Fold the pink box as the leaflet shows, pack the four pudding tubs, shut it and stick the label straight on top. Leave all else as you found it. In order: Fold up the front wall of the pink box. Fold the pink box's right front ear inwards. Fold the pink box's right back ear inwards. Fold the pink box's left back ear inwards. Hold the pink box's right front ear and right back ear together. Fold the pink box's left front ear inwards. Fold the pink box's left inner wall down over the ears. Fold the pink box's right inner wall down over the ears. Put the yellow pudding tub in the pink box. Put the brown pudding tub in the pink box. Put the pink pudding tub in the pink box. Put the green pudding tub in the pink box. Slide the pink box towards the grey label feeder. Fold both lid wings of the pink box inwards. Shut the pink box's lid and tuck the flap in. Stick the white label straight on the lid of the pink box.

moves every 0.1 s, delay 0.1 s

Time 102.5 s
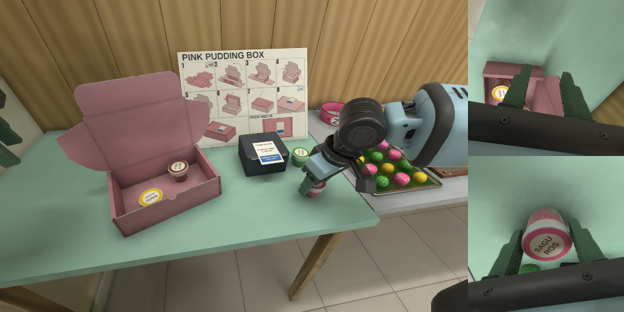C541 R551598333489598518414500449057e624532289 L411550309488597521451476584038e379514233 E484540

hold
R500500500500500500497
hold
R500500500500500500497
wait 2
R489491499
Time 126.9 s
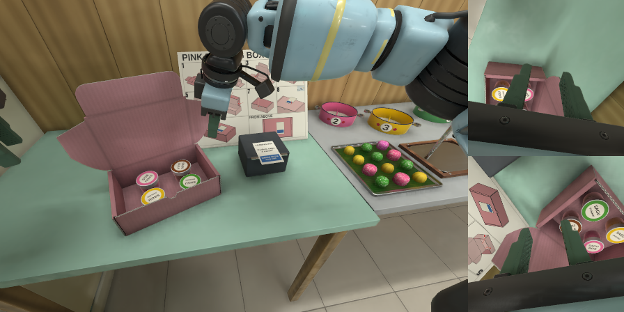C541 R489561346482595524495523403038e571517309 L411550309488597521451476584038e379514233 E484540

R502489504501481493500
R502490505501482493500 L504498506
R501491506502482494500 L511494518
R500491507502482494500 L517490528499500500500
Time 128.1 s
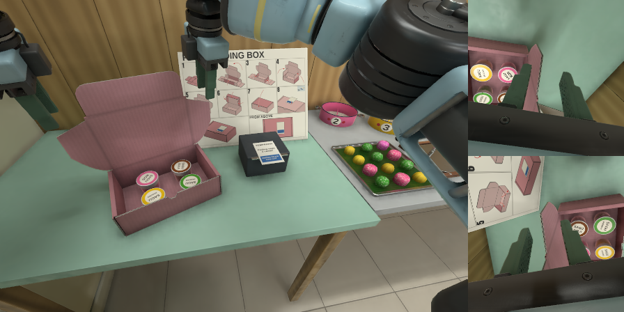C541 R482546364488597519550523416038e544515304 L416545328488597520451477584038e393510248 E484540

hold
R500501501501500500500
hold
hold
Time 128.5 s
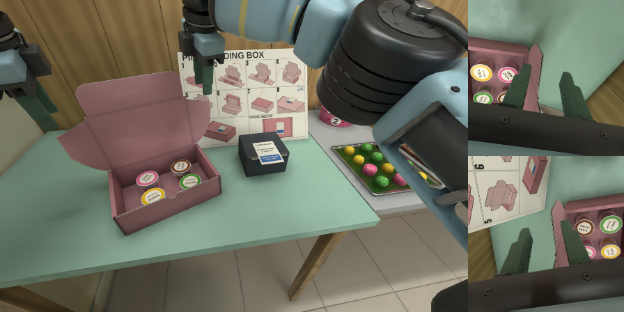C541 R481545366488597520550523416038e539516303 L416545328488597520451477584038e393510248 E484540

R500513499499500499492 L500514500499500499492
R500527499498500499500 L500527500498500498500
R500533500497500499500 L500532501497500498500
R500527499497500499470e504508504 L500527499497500499470
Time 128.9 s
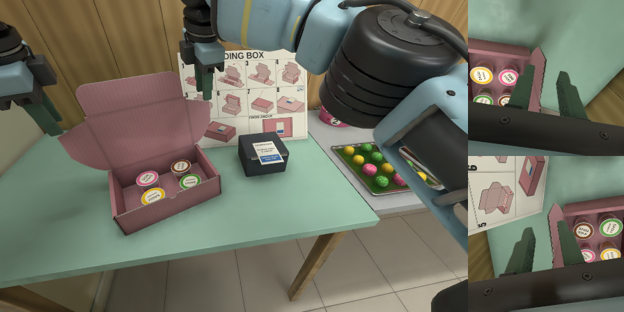C541 R481551366489598519550522416030e541518305 L416551328489598519450478584030e391513248 E484540

R502515495497500498500e500502502 L502516496497500499500
R504504493497501498500e501500501 L504505493497499498500
R504501492497508500500 L505501492499492497500
R505501491499515502500 L506501491501485498500
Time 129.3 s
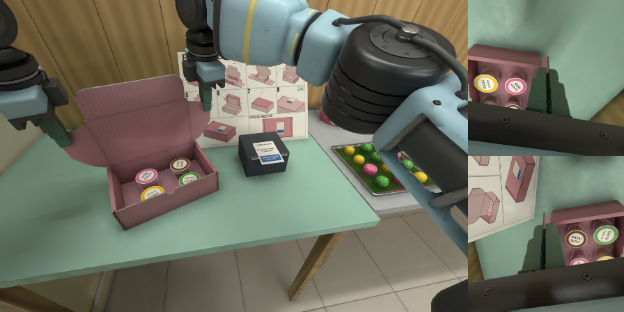C541 R482558365492599515550517415002e542520306 L417558326491599514449483585002e390517249 E484540

R504501490500519504500 L507501491503482498500e496495493
R504501489500519504500 L508501491503481498500
R503501489500519504500 L508501492503481497500
R502502489500519504500 L508502492503481497500
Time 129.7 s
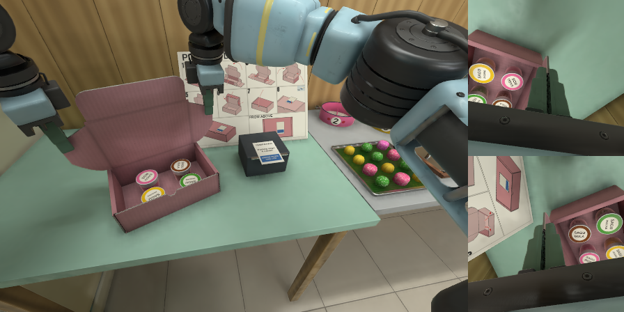C541 R484559360492598515526517405002e550519308 L420559323491598515430483569002e389515247 E484540

R501502489499520505500 L508502493503481497500
R501502489499519505500e512495501 L509502493503481497500
R501503490500519505500 L509502494504481497500
R500503490501519505500 L510503494504481498500
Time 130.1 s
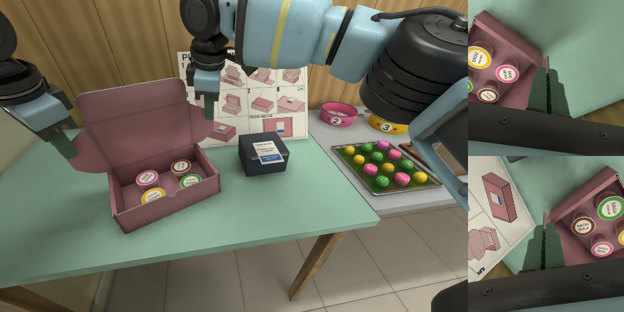C541 R485560356490598517498517402002e556518308 L423560319490598517413483546002e388515245 E484540

R500503490501519506500 L510503495505481498500e501495498
R499503490501518506500 L509503496505481497500e501495498
R498503490501518506500 L509503497505482497500e501496499
R498503491501518506500 L509503497505482497500
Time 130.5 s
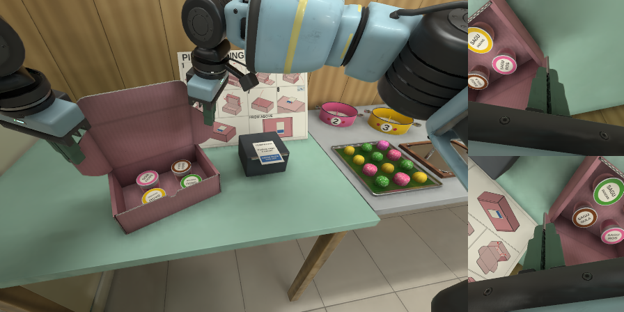C541 R485561351488597522469517406002e562517308 L427561317487597522403483518002e387513244 E484540

R497503491501519507500 L510503497505482497500
R497503491501518507500 L510503498505482497500
R497503492501518507500 L510503498506482496500
R496503492501518508500e506495498 L509503499506482496500
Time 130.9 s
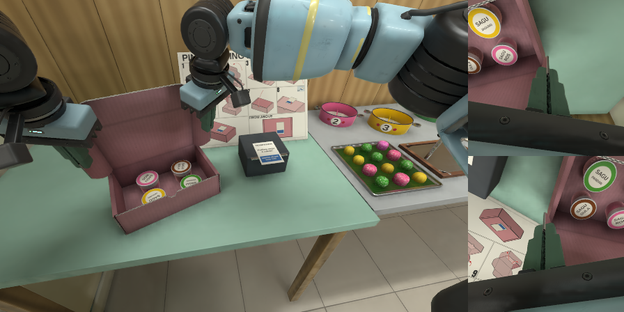C541 R484562347485596526444513418002e565516308 L431562316484595526401487490002e388512244 E484540

R496503493500518508500 L509503500506482496500
R495503493500518508500 L509503500506482496500e505495502
R495503494501518508500 L509503500506482496500
R495503494501518508500 L508503501506482496500
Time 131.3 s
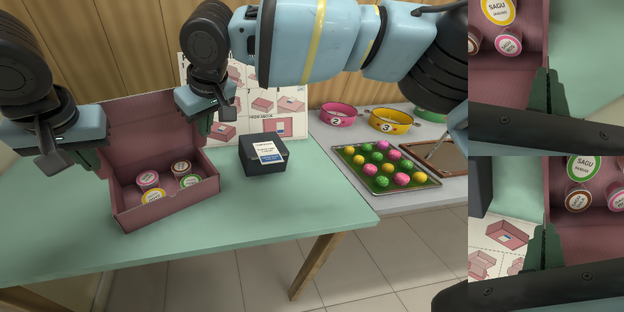C541 R483564344482594530423506436002e566515308 L435564316482593530407494463002e390511245 E484540

R495503494501517508500 L508503501507483495500
R496504495502516509500 L508504501508485496500
R500508494508510509500 L507508496511490501500
R504512492514504509500e519498498 L506512492514497506500e497507502
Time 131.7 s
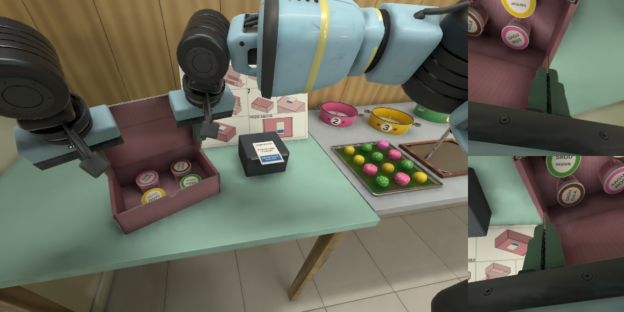C541 R481565341479591535410496457002e568515308 L438565317479591536419504441002e391510246 E484540

R506515491517501510500e520499498 L505515490516500509500e498510504
R505516492517500509500 L504516491516500509500
R505518494518499508500 L503518492515501510500
R505517496518497506500 L502517493514503512500
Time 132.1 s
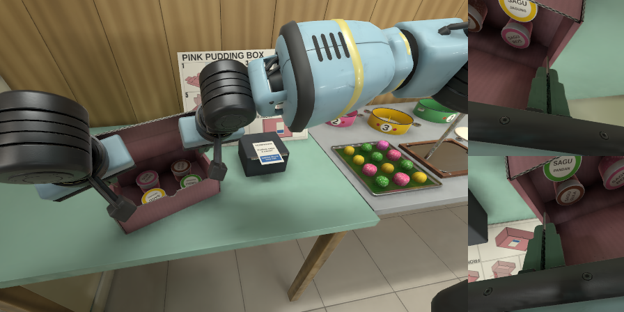C541 R482571338468577555410492458002e576515308 L440571313468577555420508441002e391513248 E484540

R505517497518497505500 L501518494514504513500
R504516498517497505500 L500517495513503512500
R502510499511498503500 L500511497508502507500e510504510
hold
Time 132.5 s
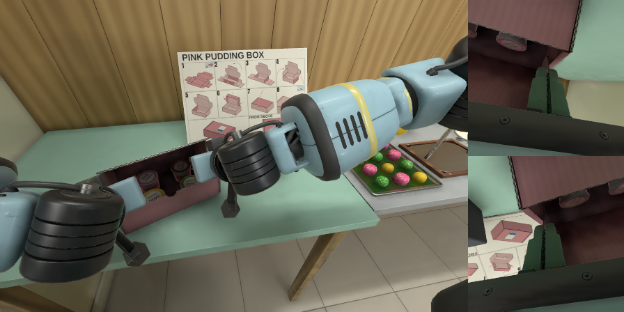C541 R484579336458557571412495452002e579523310 L441579311458557571416505446002e396516254 E484540

L500500499
R499500501500501500500
R500500501
R500500501500501500512
